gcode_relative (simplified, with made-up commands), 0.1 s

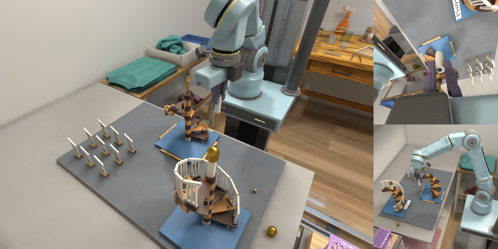R 515 89 280, 0 0 -100, 98 -19 0, 15. Base. Camera 939 286 566, -63 -45 -64, -57 82 -1

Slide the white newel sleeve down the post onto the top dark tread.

G91 G1 X-7.8 Y-20.8 Z13.5 A0.1 B-0.2 C-3.2 S0.0
